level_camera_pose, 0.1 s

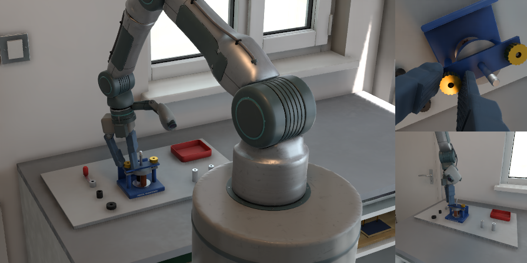R -175 868 1626, 14 99 -2, 97 -14 -18, 22. Base. Camera 977, 1 43 90, 100 -1 0
R456717657514599498597486482022 B500500500

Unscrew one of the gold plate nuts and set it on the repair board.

R456717658513599505594486532013
